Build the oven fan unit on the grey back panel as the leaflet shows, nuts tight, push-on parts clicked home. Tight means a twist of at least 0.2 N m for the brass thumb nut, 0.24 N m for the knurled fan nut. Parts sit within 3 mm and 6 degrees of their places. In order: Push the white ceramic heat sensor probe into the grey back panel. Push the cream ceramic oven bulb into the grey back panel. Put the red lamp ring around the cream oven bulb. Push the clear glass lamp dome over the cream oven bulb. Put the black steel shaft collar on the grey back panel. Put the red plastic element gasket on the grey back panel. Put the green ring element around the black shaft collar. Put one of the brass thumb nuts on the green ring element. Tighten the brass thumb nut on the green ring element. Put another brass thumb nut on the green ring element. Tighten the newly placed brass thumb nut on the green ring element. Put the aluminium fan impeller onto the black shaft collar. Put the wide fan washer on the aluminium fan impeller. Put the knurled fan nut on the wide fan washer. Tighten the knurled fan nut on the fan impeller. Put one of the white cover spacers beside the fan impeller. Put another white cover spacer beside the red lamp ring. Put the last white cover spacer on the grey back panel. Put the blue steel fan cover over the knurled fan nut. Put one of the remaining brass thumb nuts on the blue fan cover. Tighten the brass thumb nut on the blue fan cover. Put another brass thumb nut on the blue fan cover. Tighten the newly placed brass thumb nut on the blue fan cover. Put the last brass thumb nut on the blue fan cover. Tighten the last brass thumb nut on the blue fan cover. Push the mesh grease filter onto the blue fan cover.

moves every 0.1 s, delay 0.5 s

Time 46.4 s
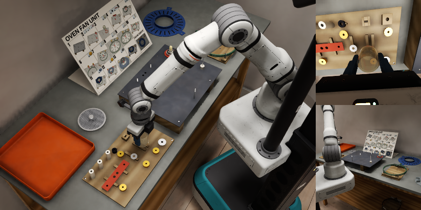C552 R489768424500600499556500583049e557645440

R513485557
R513485557
R514486558
R514487558
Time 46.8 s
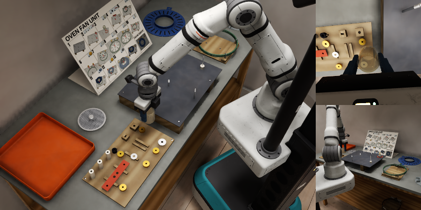C552 R495761446500600499556500583049e564639451

R513488558
R513489558
R513490558
R513490558
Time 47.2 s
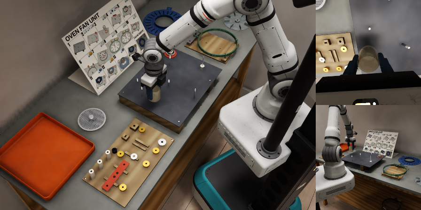C552 R500755469500600499556500583049e571635460

R513492558
R513494559
R514498559
R513501558
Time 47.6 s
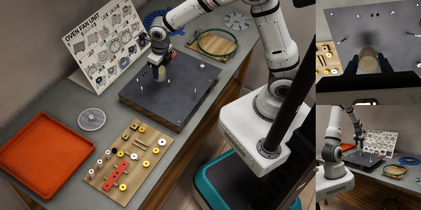C552 R506751492500600499556500583049e576634469

R512505553
R510509545
R507511533
R505511521
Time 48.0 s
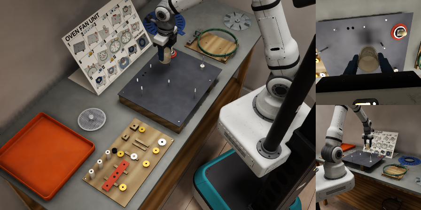C552 R512748515500600499556500583049e578636478

R502507510
hold
hold
hold
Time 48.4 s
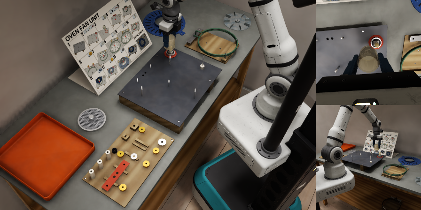C552 R517750535500600499556500583049e577640487

R500500500
R500501500
R501506500
R501512500
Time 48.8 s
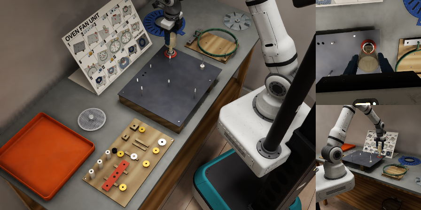C552 R518753539500600500556500583049e576641489

R501519500
R500522500
R500520500
R500515500
R500509500
